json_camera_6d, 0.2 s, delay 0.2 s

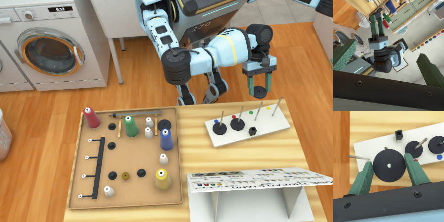R 351 -78 1029, 16 89 43, -97 23 -11, 56. L 581 -170 905, -89 36 27, -24 14 -96, 110. Base. Camera 1008, -6 -56 -83
{"right": {"position": [0.351, -0.078, 1.029], "rotation": [0.191, 0.398, -0.897, -0.968, 0.227, -0.105], "gripper": 0.056}, "left": {"position": [0.581, -0.170, 0.905], "rotation": [0.388, 0.921, 0.038, -0.237, 0.139, -0.961], "gripper": 0.110}, "base": [0.000, 0.000, 0.000]}

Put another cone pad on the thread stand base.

{"right": {"position": [0.360, -0.044, 1.018], "rotation": [0.185, 0.412, -0.892, -0.968, 0.235, -0.092], "gripper": 0.046}, "left": {"position": [0.581, -0.169, 0.905], "rotation": [0.388, 0.921, 0.038, -0.237, 0.140, -0.961], "gripper": 0.110}, "base": [0.000, 0.000, 0.000]}
